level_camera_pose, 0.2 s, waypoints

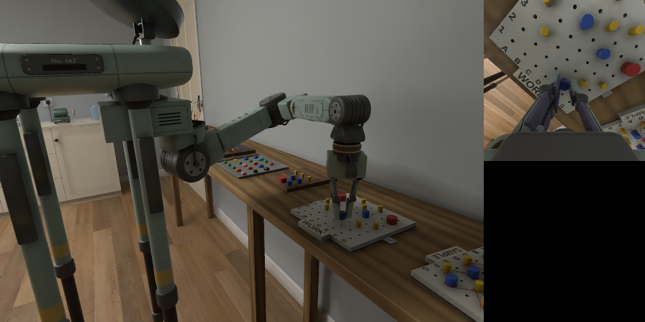R 237 327 658, 0 100 0, 98 0 -19, 16. Base. Camera 383, -1 28 96, 100 4 0
R559582414500600500598500481016 B500500500

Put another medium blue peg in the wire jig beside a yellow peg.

R559584414500600500598500481000
